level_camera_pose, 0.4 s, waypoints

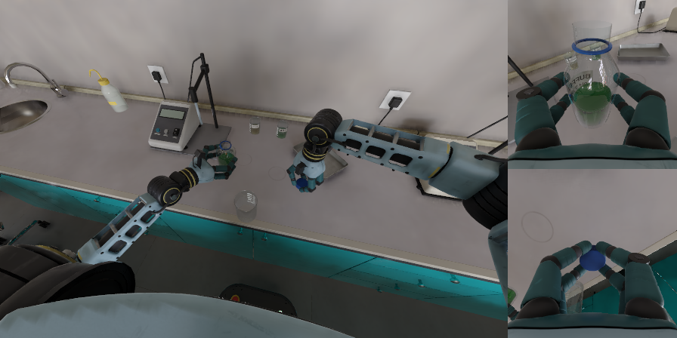R 156 479 319, 0 100 0, 63 0 -78, 5, tips 20 -8 129, 19 12 130, -19 16 130, -19 -15 130. L -98 459 410, 63 23 74, 73 15 -66, 59, tips 19 36 131, 19 -39 131, -19 -38 131, -19 38 131. Camera 579, 0 79 62, 100 0 0
R539620330500600500563500422005t500500500i500500500m500500500r500500500 L476615353563523574573515434059t500500500i500500500m500500500r500500500

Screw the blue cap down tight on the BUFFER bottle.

R558609335500600500600500492000t498518490i500472483m500468482r500532482 L480614348576520562551542425044t500477495i500539488m500538488r500463489
